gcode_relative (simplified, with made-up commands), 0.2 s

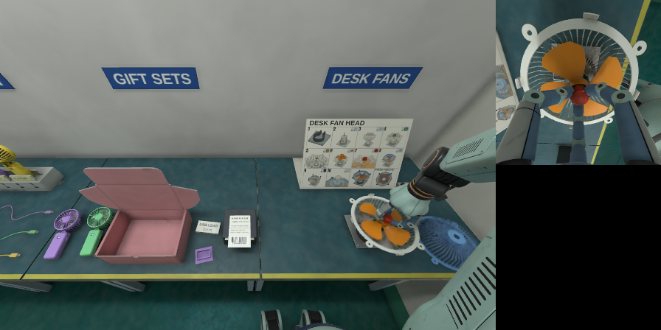R 331 -256 145, 0 0 -100, -90 43 0, 22, tips 0 -17 145, 17 10 146, -17 10 146. Base. Camera 52 210 708, 67 0 -74, 0 -100 0

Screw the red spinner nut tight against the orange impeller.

G91 G1 X0.0 Y-0.5 Z-0.1 A0.1 B0.1 C-2.5 S21.6
M100 (middle) 0.4 -0.4 -1.0
